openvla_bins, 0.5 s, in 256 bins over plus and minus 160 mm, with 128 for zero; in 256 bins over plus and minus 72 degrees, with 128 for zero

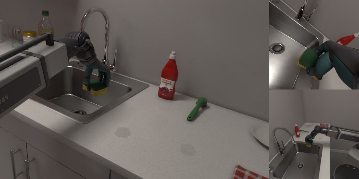R -162 -17 1003, -11 92 39, 63 -24 74, 46, tips 17 13 123, 21 75 123, 4 73 124, -12 69 120, -28 69 108. Camera 1387, 11 -91 -40

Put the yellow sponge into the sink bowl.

96 166 200 131 101 116 85 128 128 128 128 128 128 128 128 128 128 128 128 128 128 128
